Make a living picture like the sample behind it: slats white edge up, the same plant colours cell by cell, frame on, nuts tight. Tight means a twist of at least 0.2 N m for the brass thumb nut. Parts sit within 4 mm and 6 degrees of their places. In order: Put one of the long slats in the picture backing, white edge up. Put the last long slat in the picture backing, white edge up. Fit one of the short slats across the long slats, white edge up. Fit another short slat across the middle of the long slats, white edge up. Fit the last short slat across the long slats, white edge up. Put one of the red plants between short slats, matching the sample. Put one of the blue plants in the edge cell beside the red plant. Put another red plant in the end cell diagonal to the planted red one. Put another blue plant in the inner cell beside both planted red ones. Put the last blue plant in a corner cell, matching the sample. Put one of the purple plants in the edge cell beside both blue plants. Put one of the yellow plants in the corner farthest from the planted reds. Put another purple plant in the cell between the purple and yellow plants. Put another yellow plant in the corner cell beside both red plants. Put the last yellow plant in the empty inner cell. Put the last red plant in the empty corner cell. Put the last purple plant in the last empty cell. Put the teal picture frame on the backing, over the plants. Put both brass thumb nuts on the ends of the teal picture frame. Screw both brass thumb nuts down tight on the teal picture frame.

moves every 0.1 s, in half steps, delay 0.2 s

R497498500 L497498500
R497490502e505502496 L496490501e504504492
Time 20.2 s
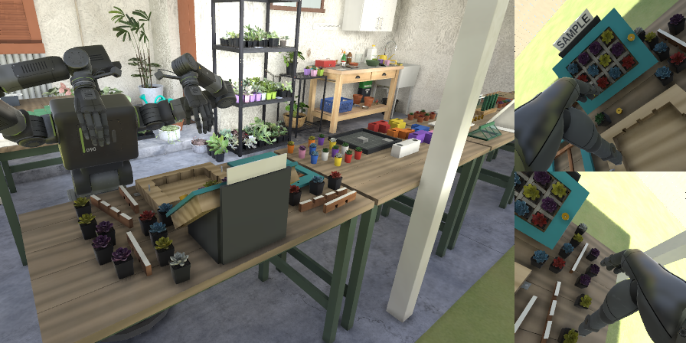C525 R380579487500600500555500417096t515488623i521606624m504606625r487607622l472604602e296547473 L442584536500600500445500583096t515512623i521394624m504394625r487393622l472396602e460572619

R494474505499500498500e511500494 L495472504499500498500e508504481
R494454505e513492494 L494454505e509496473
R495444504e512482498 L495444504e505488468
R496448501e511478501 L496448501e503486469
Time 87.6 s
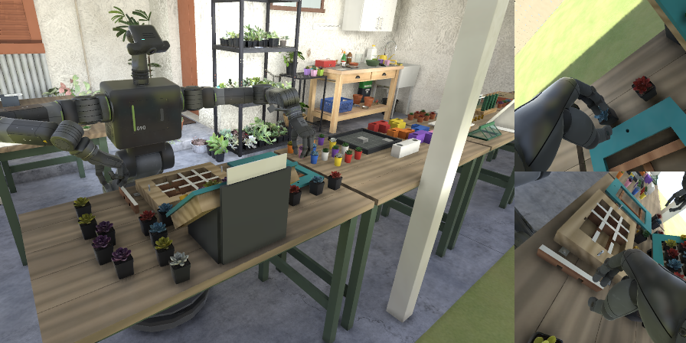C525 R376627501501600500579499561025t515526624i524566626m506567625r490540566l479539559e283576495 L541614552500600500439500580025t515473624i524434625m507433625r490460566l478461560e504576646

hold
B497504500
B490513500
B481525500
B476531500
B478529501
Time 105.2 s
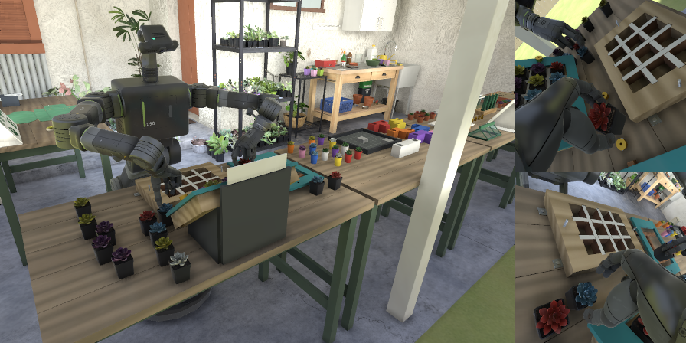C525 R424629484500600501517499599063t515508624i523586626m507587625r490541566l479539560e355578492 L484621542501600500581499559050t515486624i524421625m506420625r489458556l478459551e510583630

L390498539501540502500e497502480
L390498539501540502500e495506471
L392498538501538502500e493504462
L391500536500538500500e491504456
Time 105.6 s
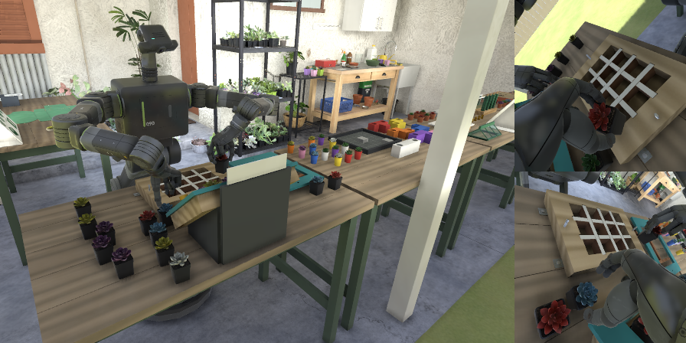C525 R424629484500600501517499599063t515508624i523586626m507587625r490541566l479539560e355578493 L462621550501600500594499534050t515486624i524421625m506420625r489458556l478459551e510584627

L393500536500540500500e487506449
L396502537501540502500e483506444
L405510535501538502500
L432520524501532502500
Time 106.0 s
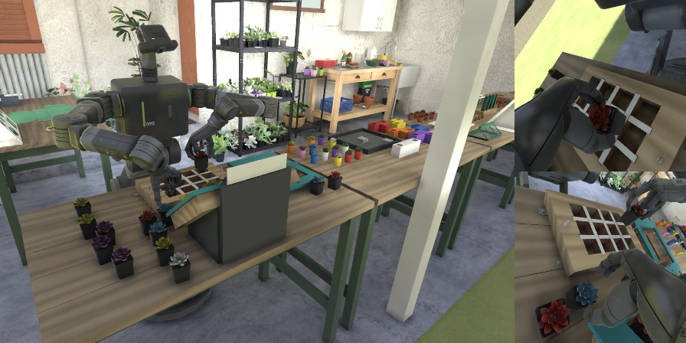C525 R424629484500600500517500599063t515508624i523586626m507587625r490541566l479539560e355578493 L440621557501600500600499507050t515486624i524421625m506420625r489458556l478459551e508584619

L462530513500524500500
L487522506500512500500
L495508504498504501500
hold
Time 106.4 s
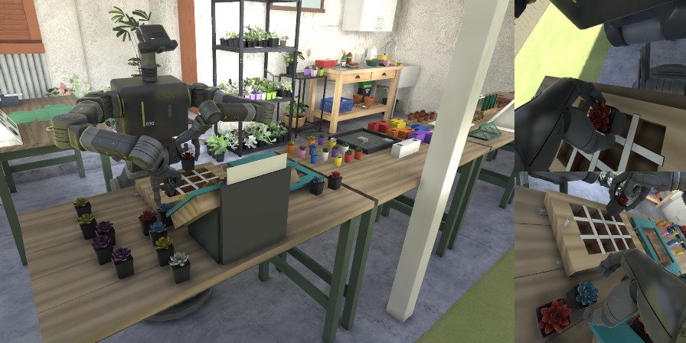C525 R424629484500600501517499599063t515508624i523586626m507587625r490541566l479539560e355578493 L428626561501600500599499487050t515486624i524421625m506420625r489458556l478459551e504587609

hold
hold
R498514501499490498500 L501516502
R500532503497482500500 L500534503
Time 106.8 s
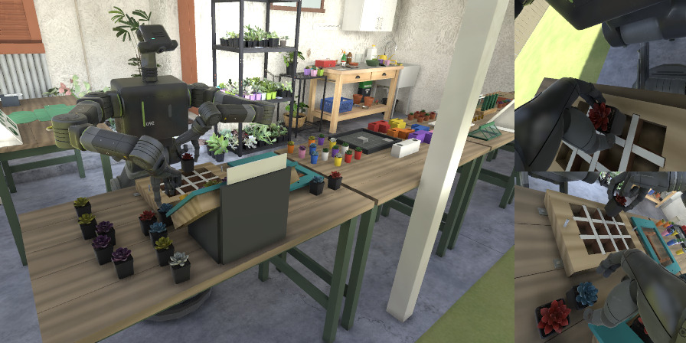C525 R424629484500600500517500599063t515508624i523586626m507587625r490541566l479539560e355578493 L428626561500600500599500486050t515486624i524421625m506420625r489458556l478459551e504588609

R501546504498482501500 L500546503
R501548502 L498546501500500500500
R500542503500496500500 L498540501
R498532501e508512501 L498530501
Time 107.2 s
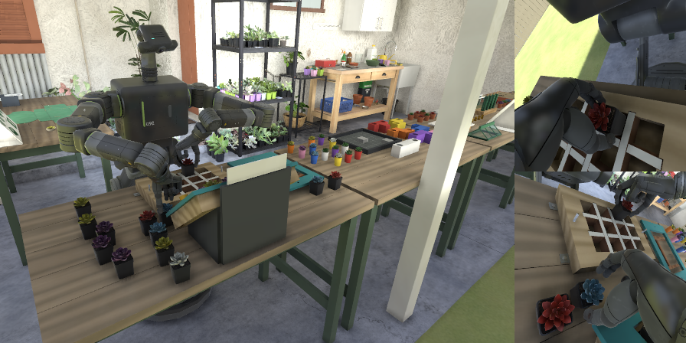C525 R424636484500600500507500600063t515508624i523586626m507587625r490541566l479539560e358580493 L428633561500600500599500486050t515486624i524421625m506420625r489458556l478459551e504592610

R498516501 L500514503e501502502
hold
hold
hold
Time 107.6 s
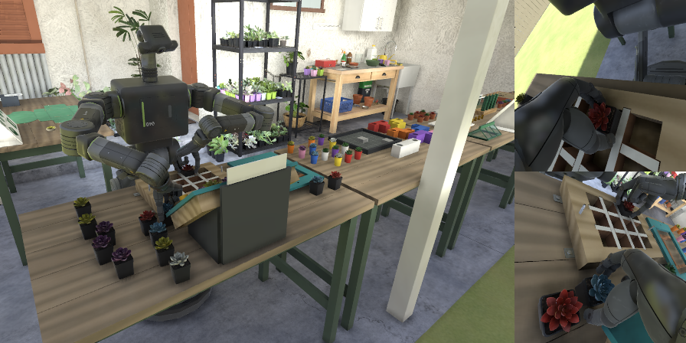C525 R424642484500600500506500600063t515508624i523586626m507587625r490541566l479539560e359583493 L428639561500600500599500486050t515486624i524421625m506420625r489458556l478459551e504595610

Rt500507500i500496500m500495500 Lt500494500i499503500m500503500
Lt499500500i500501500m500501500
Ri500496500m500495500 Lt500501500i500499500m500499500
Rt500499500i500495500m499500500 L500496500t500501500i500498500m500498500
Rt500499500 L498478501t500502500i500497500m500497500
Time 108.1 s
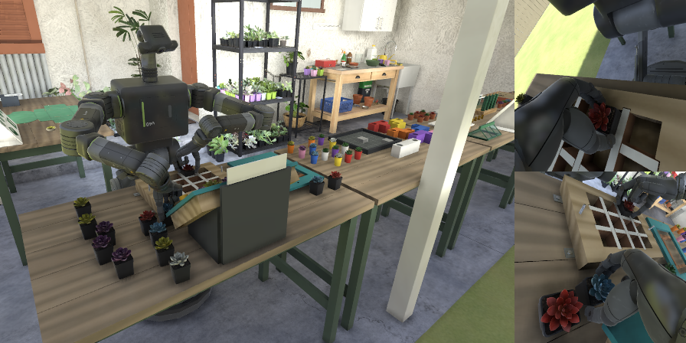C525 R424642484500600500506500600055t515512624i523582626m507583625r490541566l479539560e359583493 L428639561500600500599500486053t514488625i524420625m506420625r489458556l478459551e504594610

Ri500495500 L498454501500496500500
Ri500495500 L504428502500488500500
Ri500495500 L514420502500476500500r500500503l500500503
Rt501504500i500499500m501499500l500500499 L537436501500468500500t501500500r500501504l500501503
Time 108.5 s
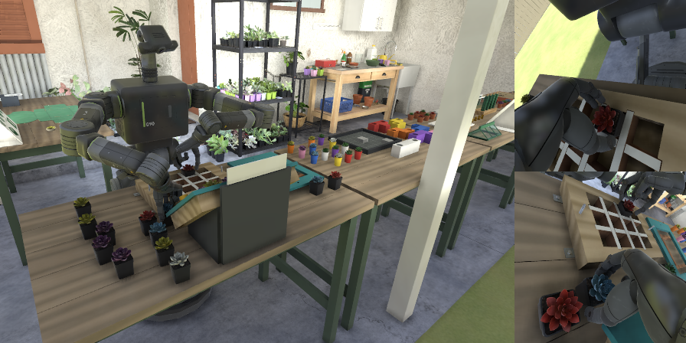C525 R424642484500600500506500600054t515511624i523577626m506583625r490541566l479539560e359583493 L428631561500600500599500490057t514489625i524417625m506417625r489458556l478459551e505591611

Rt501509500i500499500m500496500r500500498l500501498 L562462501500462500500i499500500r500502507l501502506e523472564
Rt501514499i500497499m500494499r500500497l501500497 L581482502500460500500r500501504e524482581
R500494503t500512499i500495499l501500497 L588490501500460500500r500499503l500500503e519490585
R500476503t500512499i499493499m500493499r500500497l501500497 L592494500500460500500r500500502l500500502e514494581
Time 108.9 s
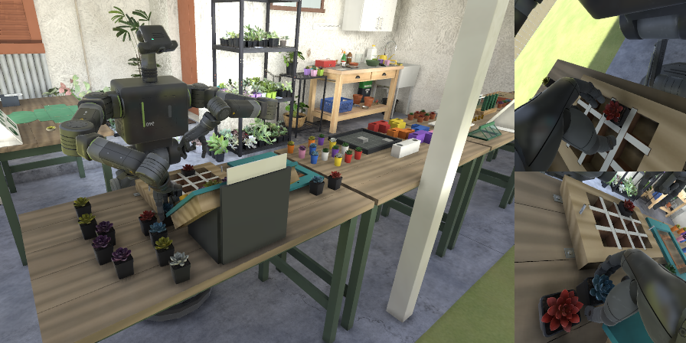C525 R424642484500600500506500600051t515513625i524576626m506583625r490541564l479539558e359583493 L439622561500600500599500515057t515490625i524417625m506417625r490459562l478461557e509585622

R498452504r500500497 L592498500500460500500r500501503
R497426515500502500500i499494499l500500498 L595498501500460500500
R493412533r499500497l500500498e478458495 L595498501500460500500l501500501
R490426567500504500500e461464493 L595498501499460498500
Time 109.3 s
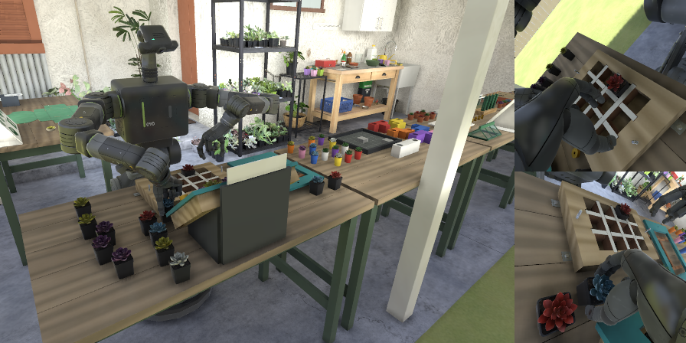C525 R424636484500600500506500600050t515514625i523575625m506582625r491540561l480539555e359582493 L456622561500600500592500538057t515490625i524417625m506417625r490460565l478461559e511584635

R485454597r500501497l500501498e451478493 L594498502500460497500
R483482613502504499500e449492494 L592498500502460499500
R482492619e463494496 L596498498500460500500
R482498619r499501499l500501499e470498498 L594498499500460500500
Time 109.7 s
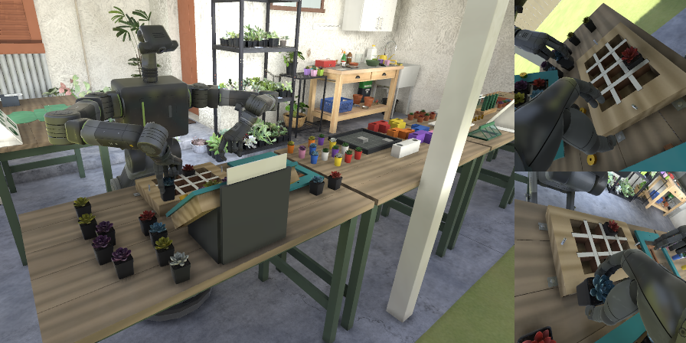C525 R422623502500600499509501600050t515513625i524575625m506582625r490541558l479540553e348574492 L478621561500600500576500565057t515490625i524417625m506417625r490460566l479461559e511583649

R484500621501502502500e482498499 L594498499499460498500
R482498619500504500500e490494500 L594496499500460497500
R482500619502504499500r500501499l500501499e497496500 L594498499500460497500
R482500619502504499500e506496501 L594498499500460500500
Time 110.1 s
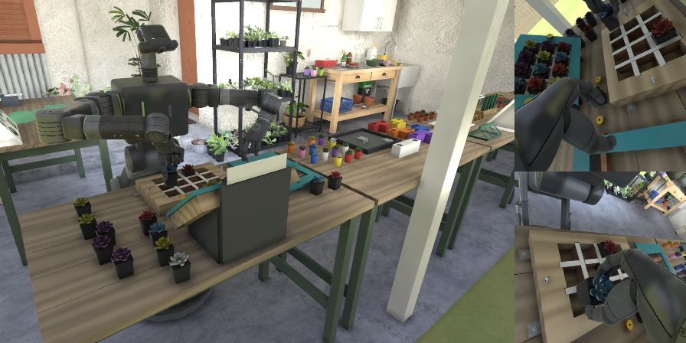C525 R419623526500600499511501599050t515513625i524575625m506582625r490542557l478541552e344573491 L497621560500600500555500584057t515490625i524417625m506417625r490460566l479461559e510582655

R484504615e516498500 L594498499499460498500
R487510592502502499500e522500503 L592496500499460498500
R490518564503502500500e518506501 L594498499500460497500
R494512531 L591496499500460500500
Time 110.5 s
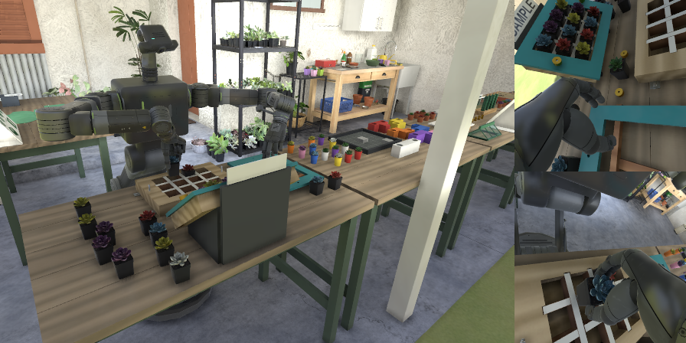C525 R416624548500600499513501599050t515514625i524575625m506582625r490543556l478542551e346572492 L517622560500600500529500596057t515490625i524417625m506417625r490460566l479461559e509582657

L591498499500460500500
L594496499499460498500
R497498500 L594496499500460497500
L591496499500460497500
